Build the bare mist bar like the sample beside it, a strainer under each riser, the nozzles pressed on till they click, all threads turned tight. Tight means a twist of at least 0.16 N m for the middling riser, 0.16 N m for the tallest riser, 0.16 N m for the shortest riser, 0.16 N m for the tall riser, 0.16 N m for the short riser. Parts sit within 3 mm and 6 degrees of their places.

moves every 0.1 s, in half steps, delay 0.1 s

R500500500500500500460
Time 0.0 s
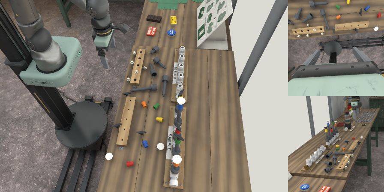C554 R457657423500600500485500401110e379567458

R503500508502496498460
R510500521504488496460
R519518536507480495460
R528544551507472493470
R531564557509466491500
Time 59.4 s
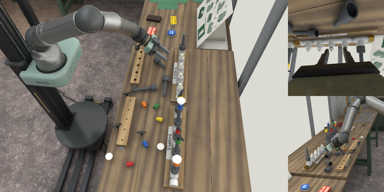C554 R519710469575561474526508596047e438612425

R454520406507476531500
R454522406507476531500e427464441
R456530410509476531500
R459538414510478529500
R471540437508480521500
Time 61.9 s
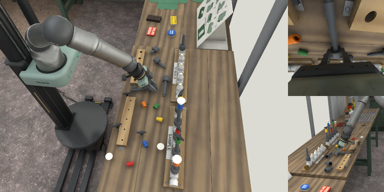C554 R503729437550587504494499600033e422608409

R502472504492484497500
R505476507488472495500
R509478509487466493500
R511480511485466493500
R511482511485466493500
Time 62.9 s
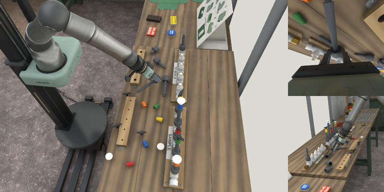C554 R508718442556582511446526580033e421600415

R515486515483468488500
R517486516483468488500
R515488515483468488500
R515488517483468488500
R515488515483470488500
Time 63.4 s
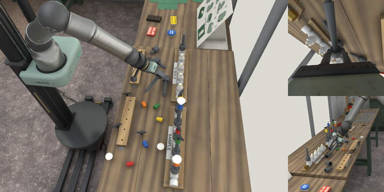C554 R512714446560578516428544554033e421601414

R517488516483470488500
R515488517483470488500
R515488517481470486500
R517490516481470486500
R517490516481470486500
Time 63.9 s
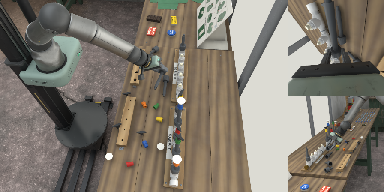C554 R516711451563575521423558527033e422602414

R517490518481470486500
R515490517481472486500
R515490517481472486500
R515490517481472484500
R517490518481472484500
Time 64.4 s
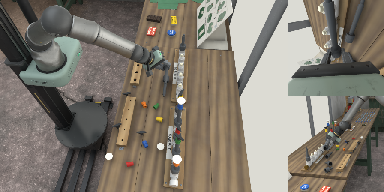C554 R521708456566570526430570490033e423605412

R517490516479472484500
R517492518479472484500
R515492517479474482500
R517492518479474482500
R517492518479474484500
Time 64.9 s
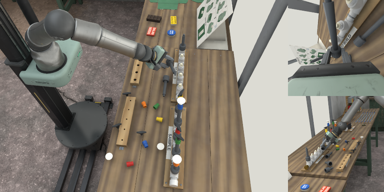C554 R526706460570565530448575459033e425608411

R517492518479474484500
R515492517479474482500
R515492517480474480500
R517494518479476482500
R517494518477476482500
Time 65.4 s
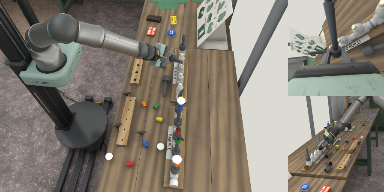C554 R530704465572560536474571434033e427611411

R517494518478476480500
R517494516478478480500
R517494518478478480500
R516494520478476480500
R517496518478478480500
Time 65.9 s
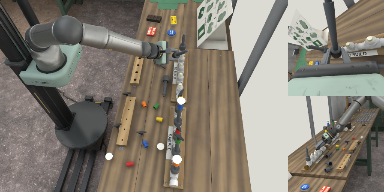C554 R534702469574555539499558419033e430613412

R517498518478478480500
R515498517478478480500
R517498518478480478500
R517500518478480478500
R515504517478480478500
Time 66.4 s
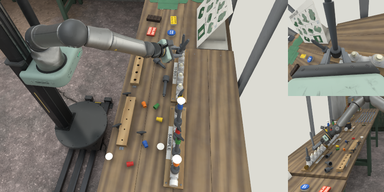C554 R539702474575550543527536411033e433617413

R515504515478480478500
R515508515476482478500
R511514513478482478500
R507512509481486482500
R504510502487490487500
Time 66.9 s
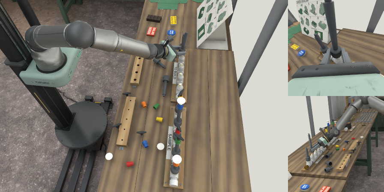C554 R543704479577543547550506413033e438622415

R500504502493494493500
hold
hold
hold
R500510500502502500500
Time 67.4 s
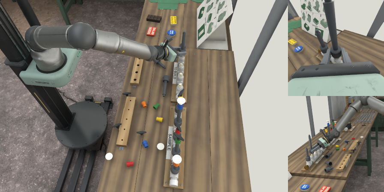C554 R543705479577543548553500415033e438622415

R502520500
R502524500
R500520500
R500516500
R500514500
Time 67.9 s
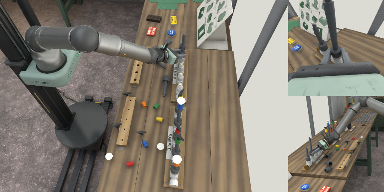C554 R544710479577542548552501415033e440626415

R500512500
R500510502502502502500
R500506502502512502500
R500506500500524500500
R500504500500530500500
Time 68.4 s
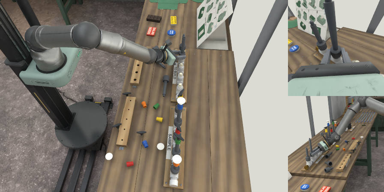C554 R544712479582542540544501410033e443621423

R500504500502530502500
R500504500502530502500
R500504500502530500500
R500504500502530500500
R500504500502528502500
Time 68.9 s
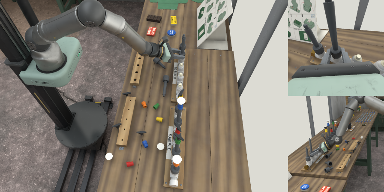C554 R544712478590542514515501401033e446614442

R500502500502522502500
R500502500502516500510
R500502500502510500508
hold
hold
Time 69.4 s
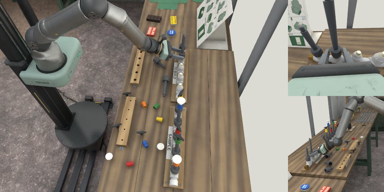C554 R544712478591542503502502400043e447613449

hold
R500500500
hold
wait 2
R497508494498498500500
R497514488
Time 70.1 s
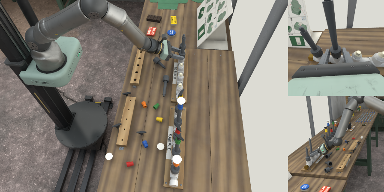C554 R544712478591542503502502400041e447613449

R517510489498500500500
R541504494e512522501
R554502497e514526501
R552500499
R533500509
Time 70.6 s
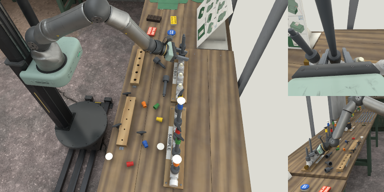C554 R551714478591542503504500400042e449617448

R508500521
R478500520
R457500506
R446500503
R448498501
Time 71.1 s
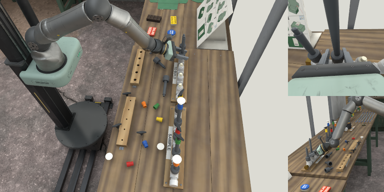C554 R547714479591542502503500400042e449616450

R467500491
R492500479
R522500482
R545500494
R554500497
